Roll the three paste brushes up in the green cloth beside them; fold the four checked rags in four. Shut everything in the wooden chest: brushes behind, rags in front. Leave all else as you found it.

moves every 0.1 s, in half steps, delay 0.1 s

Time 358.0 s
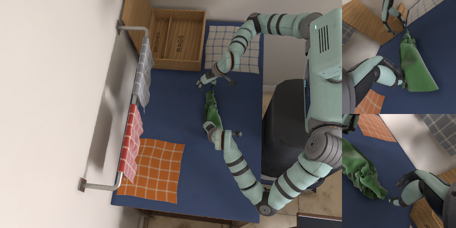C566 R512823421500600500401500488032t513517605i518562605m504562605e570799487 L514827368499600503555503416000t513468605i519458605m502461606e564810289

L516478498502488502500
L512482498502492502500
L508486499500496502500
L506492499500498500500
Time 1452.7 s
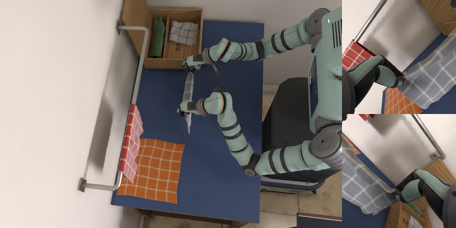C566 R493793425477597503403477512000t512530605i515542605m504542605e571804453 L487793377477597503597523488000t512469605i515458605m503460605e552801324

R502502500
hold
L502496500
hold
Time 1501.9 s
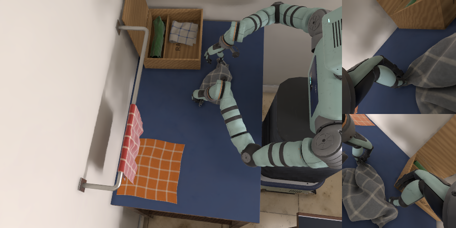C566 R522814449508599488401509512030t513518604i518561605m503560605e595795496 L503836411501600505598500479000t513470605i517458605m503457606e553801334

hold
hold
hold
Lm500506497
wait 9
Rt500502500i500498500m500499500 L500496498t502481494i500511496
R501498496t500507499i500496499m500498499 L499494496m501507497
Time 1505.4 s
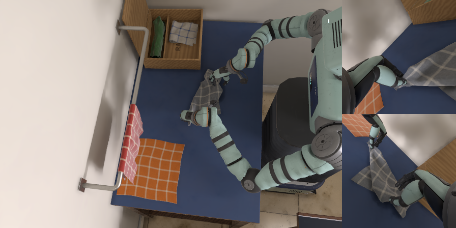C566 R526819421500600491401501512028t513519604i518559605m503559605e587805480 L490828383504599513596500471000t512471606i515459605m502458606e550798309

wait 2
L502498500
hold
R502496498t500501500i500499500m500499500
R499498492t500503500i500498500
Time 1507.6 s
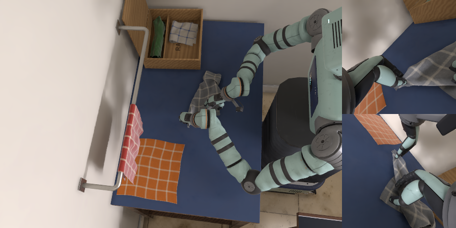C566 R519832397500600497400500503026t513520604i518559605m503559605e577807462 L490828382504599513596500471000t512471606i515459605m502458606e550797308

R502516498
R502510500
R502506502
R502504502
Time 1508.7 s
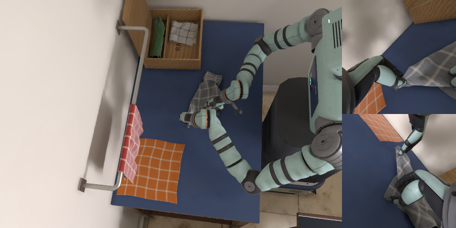C566 R519836397499600497400500503026t513520604i518559605m503558605e578808462 L490828382504599513596500471000t512471606i515459605m502458606e550797308

Rt500504500i500495500
Rt500504500i500495500m500496500
Ri500495500m500496501
Rt500504500i500495500
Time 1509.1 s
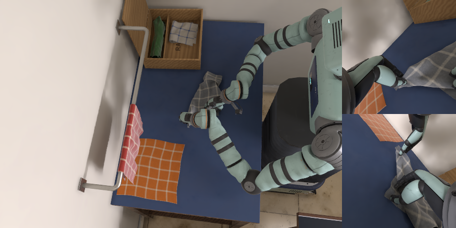C566 R519836397500600497400500503016t513524604i518553605m504554605e578808462 L490828382504599513596500471000t512471606i515459605m502458606e550797308

Rt500504500i500495500m500496501
Rt500504500i500495500m500496500
Rt500504500i500494500m500496500
Rt500504500i500494500m500496500
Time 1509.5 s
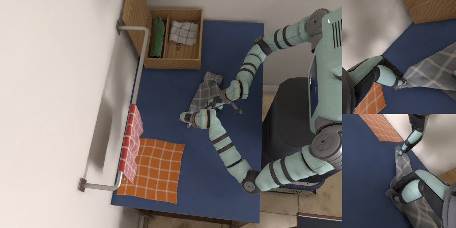C566 R518836397500600497400500503006t513529604i518546606m504548605e578808462 L490828382504599513596500471000t512471606i515459605m502458606e550797308

Rt500504500i500494499m500496500
Rt500505500i500494498m500496500
Rt500506500i500494498m500496500
Rt500501499m500496500
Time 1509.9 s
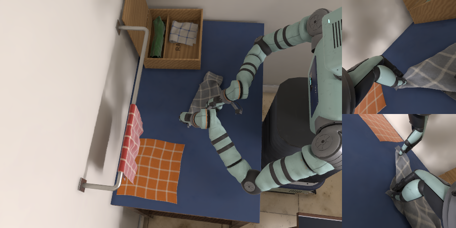C566 R519836397500600497400500503001t513530605i519543606m504544605e578808462 L490828382504599513596500471000t512471606i515459605m502458606e550797308

Ri499499500m500495500
Rm500495500
Rt500503499i499498499m500498499
Rt500508498i499495498
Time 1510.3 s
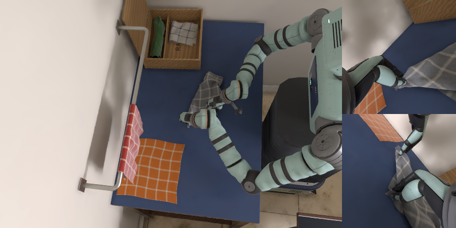C566 R518836397500600497400500503000t513529605i518543606m503540605e578808462 L490828382504599513596500471000t512471606i515459605m502458606e550797308

Rt501512497i499492497m500499499
Rt501514496i499491496m500498498
hold
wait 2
Ri498491497
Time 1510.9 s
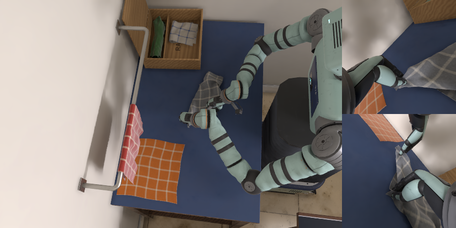C566 R519836397500600497400500503000t513531605i519542605m503543605e578808462 L490828382504599513596500471000t512471606i515459605m502458606e550797308

hold
hold
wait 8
R502500502t501515495i498491496m501495498 L502496500
R502496502i498490496e495494505 L502494500
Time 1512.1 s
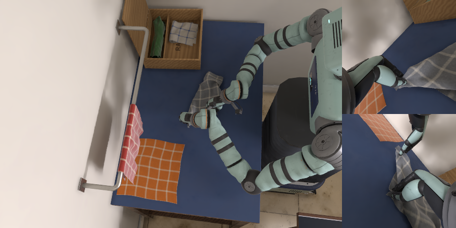C566 R519836397500600497400500503000t513530605i518542605m503543605e578808462 L490828382504599513596500471000t512471606i515459605m502458606e550797308

R502492500t502516495 L500492498
R502486500 L500488498
R502480502t502516494 L503486496
R502478502i499489495 L503484494
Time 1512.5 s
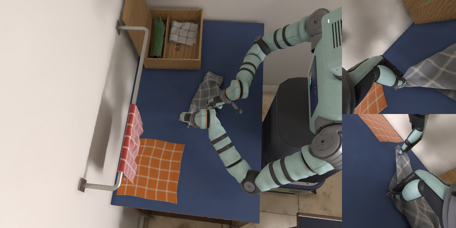C566 R519834397500600497400500503000t512531605i517542605m504543605e577807462 L489826382504599513596500471000t512471606i515459605m502458606e550797307

R499476504498498502500m500494497 L501480494
R497472508498494502500 L503476496
R496468515500490502500 L503476494502498502500
R494464517498488502500 L503474492503496504500
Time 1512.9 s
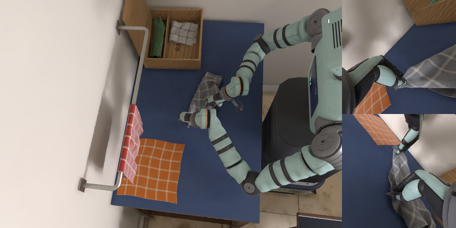C566 R518828399499600496400499499000t511531605i514542605m503542605e576805465 L490822380503599514596501472000t512471606i515459605m502458606e550796306

R493464521496488503500 L505470491501496504500
R493464521496486503500 L505468491
R491462523498486502500 L505468491500496502500
R491462523499486504500 L505470491501496504500
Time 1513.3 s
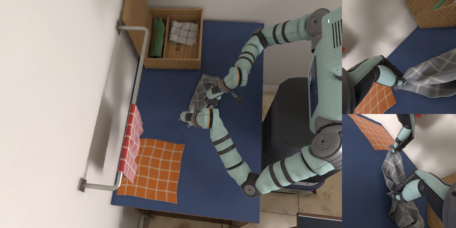C566 R516820404497600494401497488000t511531605i514542605m503542605e575801471 L490815378500599514597503474000t512471606i515459605m502458606e549795304

R491464521497486504500 L505470491501496504500
R491462521496486503500 L505468491501496504500
R491462521498486502500 L505468489
R491462521499486504500e494470531 L505468489501498504500
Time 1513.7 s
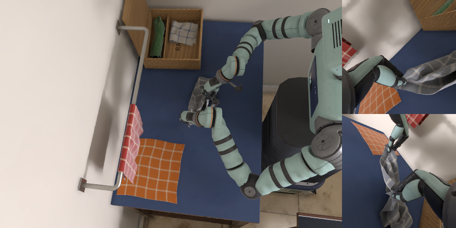C566 R513814408496600491402494479000t511531605i514542605m503542605e574796478 L491810376497599515597506477000t512471606i515459605m502458606e549793303

R489464522497486504500 L503468494503496504500
R485464522496486503500 L499468494501496504500
R481464521498486502500 L494468497501494504500
R476464517499488504500 L492468499501494504500
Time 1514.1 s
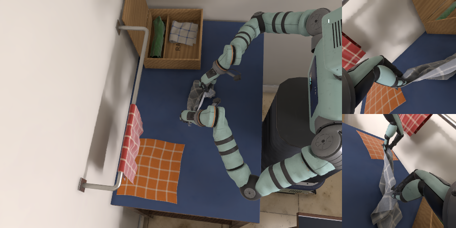C566 R510806412494599489405491469000t511531605i514542605m503542605e573790483 L490803375494599515597509480000t512471606i515459605m502458606e547791302

R474464518499488504500 L488468502501494504500e485482506
R472462516499488504500 L486466502501494504500
R472464516497488504500 L484466502501494504500
R470464518497488504500 L484466502501494504500
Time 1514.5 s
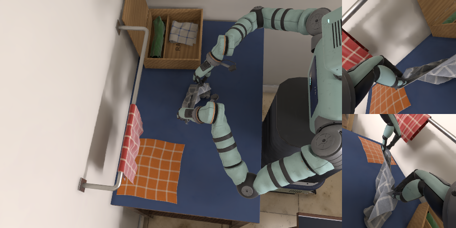C566 R502797416492599486410487459000t511531605i514542605m503542605e570785485 L486796375490598516598512485000t512471606i515459605m502458606e544787304

R470464518499488504500 L484466502501494506500
R470464516499488504500 L486466502499494506500
R472464516499488504500 L486466502501494504500
R472462518499488504500 L484466502501494504500
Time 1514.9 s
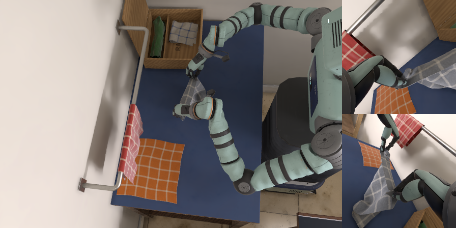C566 R496791419491598484414484452000t511531605i514542605m503543605e568780486 L483790376486598515598515489000t512471606i515459605m502459606e541784307

R470464518499488504500 L484466502501494506500
R470464518499488504500 L486466502501494506500
R472464516499490504500 L484466502501494506500
R472464514499490504500 L484466500499494506500
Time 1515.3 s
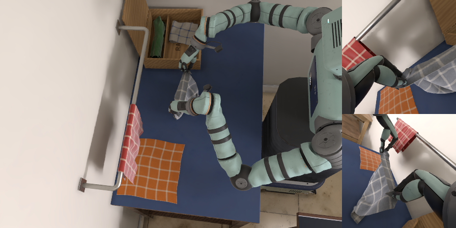C566 R489783423490598481420481444000t511531605i514542605m503544606e564775485 L479783377482597515598519494000t513471606i515459605m502459606e538780310

R473464512499492504500 L484464500499494506500
R475464511497492506500 L486464500501494506500i501511496
R477464509497494506500 L486464500499494508500
R479464507497496506500 L484462500499496508500
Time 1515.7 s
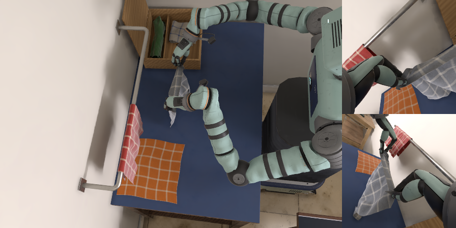C566 R483775425487597478424476439000t511531605i514542605m503543605e561771483 L475776378478596515597523498000t514471606i517459605m502459606e536776313

R478464505497496506500 L484462500499496508500
R478462503495496507500 L484462498499494508500
R480462503495496507500 L484462498499494508500
R480464505497496506500 L486462500501496508500
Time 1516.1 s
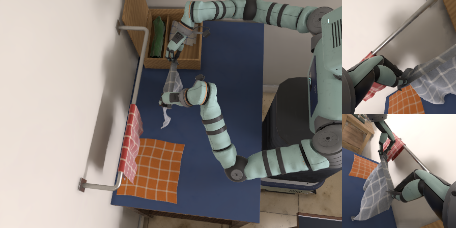C566 R477768426484595474428470437000t511531605i514542605m503543605e558767480 L470768378472595513596528502000t515471606i518459605m502460606e534771316

R482470504497496504500 L488468502501496508500
R486474502497498504500 L490472499499496508500
R492480501499498504500 L494480499
R496488501 L498486498
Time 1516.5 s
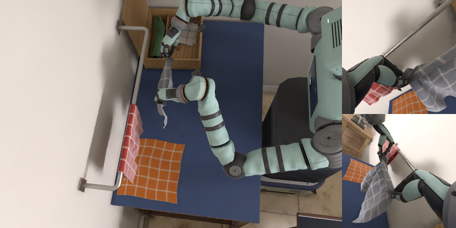C566 R473761427481594470431466436000t511531605i514542605m503542605e555764478 L467762379467593512594533505000t515471606i518459605m502460606e532768318

R500494500 L500492498500500502500
hold
hold
hold
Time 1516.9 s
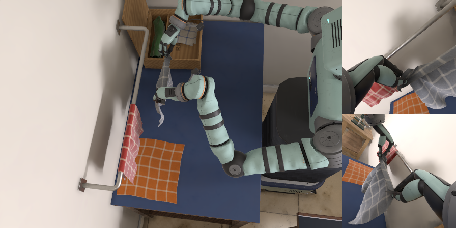C566 R472760427481593470431465436000t511531605i514542605m503542605e555763478 L467761379466593512594534505000t515471606i518459605m502460606e532768318

hold
hold
hold
hold
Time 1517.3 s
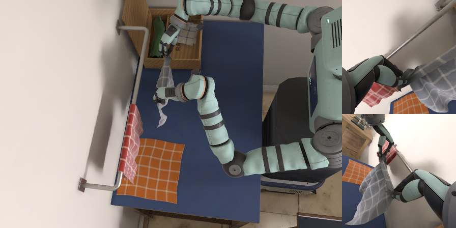C566 R472760427481593470431465436000t511531605i514542605m503542605e555764478 L467761379466593512594534505000t515471606i518459605m502460606e532768318

R500502500504498497500 L502500498
R498506502505496495500 L500506500
R498512502509496491500 L496512503
R496516503513494488500 L497516504
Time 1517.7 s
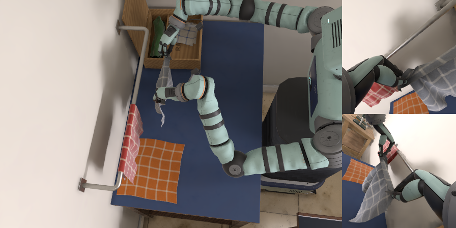C566 R472762427484595472432469434000t511531605i514542605m503542605e554762477 L466762379466593512594534505000t515471606i518459605m502460606e532768318

R498518500513492488500 L503520504
R506520499511492489500 L508522503
R518518498509494493500 L518520502
R526516497 L526516499e507514489
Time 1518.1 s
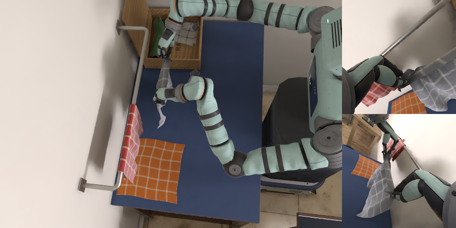C566 R472767428494598479434480428000t511531605i514542605m503542605e552760474 L467767381466593512594534505000t514471606i518459605m502460606e534772318

R534514498502498498500 L534514496
R538514495e514526514 L537514493
R540514495e514528514 L538514495
R538514495 L538516495
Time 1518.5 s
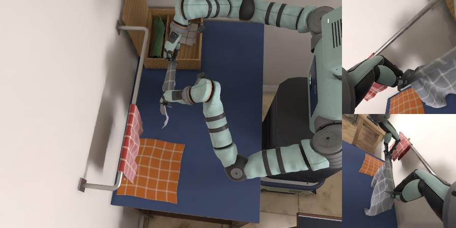C566 R479771427495598481434482427000t511531605i514542605m503542605e556765479 L474771380465593512594534505000t514471606i518459605m502460606e536776315

R538518495 L538518495
R540522495 L537522493
R540526495 L539526493
R541530493 L539528493500500498500
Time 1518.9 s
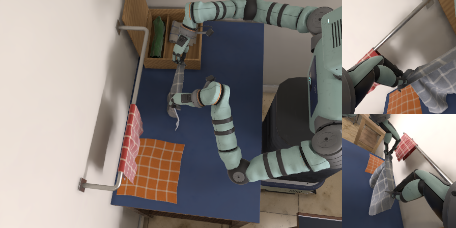C566 R487776426495598481434482427000t511531605i514542605m503542605e561771484 L482776379465593512594534505000t514471606i518459605m502460606e539783313

R542532495502500498500 L539530493
R540532495 L540532495500500498500e517526488
R540532495 L540532495e517524488
R540532495 L539534493499500496500e521526489
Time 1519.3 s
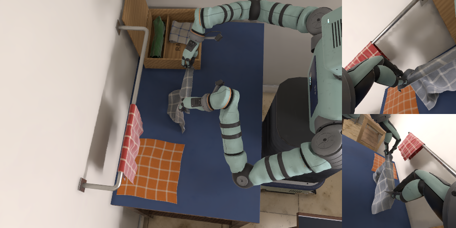C566 R496783425495598482434483427000t511531605i514542605m503542605e567777488 L490783378466593513594533505000t514471606i518459605m502460606e543789311

R540532495 L539534493e523526491
R542532495 L539532493e523526491
R542532495 L539532493e523526491
R539532493502500498500 L540532495500500498500e523524491
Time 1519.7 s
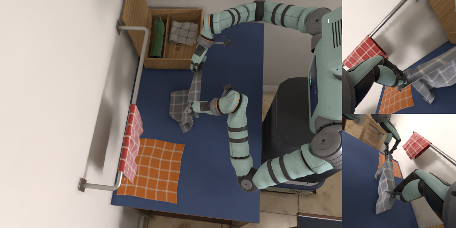C566 R504791424495598482434483427000t511531605i514542605m503542605e574783491 L499791377468594513595532505000t514471606i518459605m502460606e549796309

R537532493 L538532495499500496500e523522489
R536532495 L535532493e523520489
R536532495 L535534493500500498500e523520489
R536532495 L535532493500500498500e523520489
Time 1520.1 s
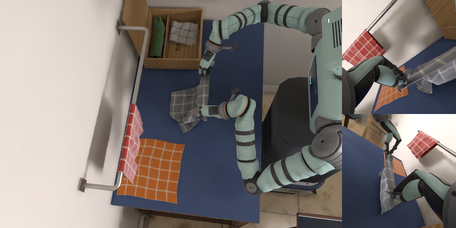C566 R512799423496598483434484427000t511531605i514542605m503542605e581788492 L507799376469594512595531505000t514471606i518459605m502460606e555801306

R536532495502500498500 L533532494499500496500e523518489
R535532493 L534532496e523516489
R533532494 L534532496499500496500e522514487
R534530496 L533530494e522514487
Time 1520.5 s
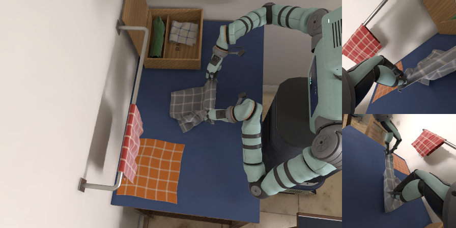C566 R521808422497599483433485427000t511531605i514542605m503542605e587793493 L515808375472595512596528505000t514471606i518459605m502460606e560805304

R534530496502500498500 L533532494500500498500e522514485
R534532496 L535532493499500496500e522512487
R536532495 L534532496e522510487
R536530495 L534532496500500498500e520510485
